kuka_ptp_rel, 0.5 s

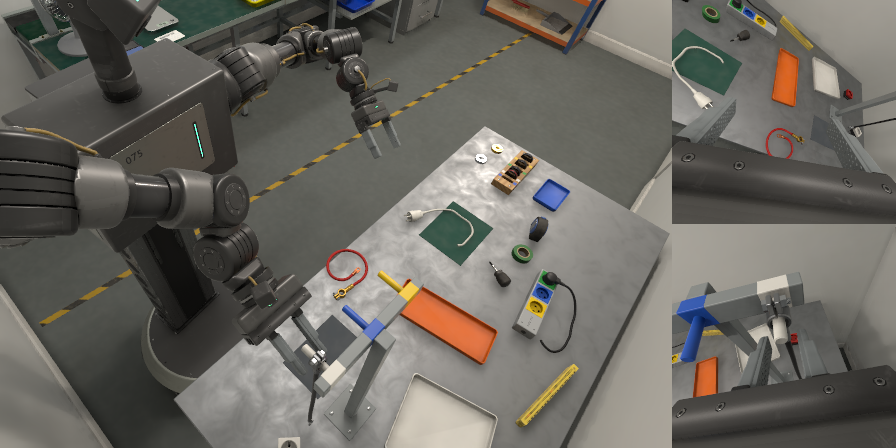R joints 137 4 -128 121 -67 -28 29, 606 -130 451, 86 -10 -51, -11 -99 0, 32. L joints -43 65 68 142 -65 -8 -51, 395 461 339, 78 -22 -59, 1 -93 36, 110. Torso joints 820. Base. Camera 724 -302 1087, -30 51 -80, 80 60 8

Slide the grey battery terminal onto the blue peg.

R: PTP_REL {A1 -2.12, A2 0.52, A3 -0.71, A4 -2.74, A5 1.22, A6 -1.20, A7 -2.92}
L: PTP_REL {A1 0.02, A2 0.10, A3 -0.17, A4 -0.12, A5 0.09, A6 -0.07, A7 -0.04}
